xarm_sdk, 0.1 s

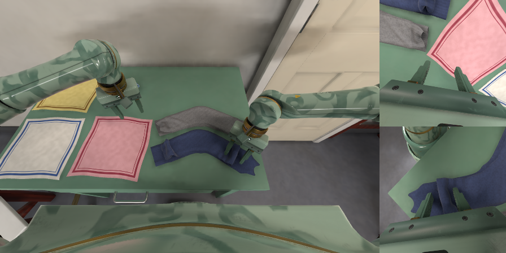R 324 -161 800, -35 25 -90, 54 84 2, 49. L 456 209 881, -1 -1 -100, -39 92 -1, 60. Base. Head 0 60. Camera 155 0 1301, 50 0 -87, 0 -100 0
right.set_servo_cartesian([323.9, -160.8, 799.5, 178.6, -25.2, 148.3])
right.set_gripper_position(378)
left.set_servo_cartesian([456.4, 209.0, 881.4, -179.5, -0.5, -156.8])
left.set_gripper_position(465)
base.move(0.0, 0.0, 0.0)
head.move(0.1, 60.0)

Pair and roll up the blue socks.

right.set_servo_cartesian([325.2, -158.3, 800.3, 179.0, -25.0, 148.0])
right.set_gripper_position(332)
left.set_servo_cartesian([456.6, 209.0, 881.2, -179.5, -0.5, -156.8])
base.move(0.1, 0.0, 0.0)
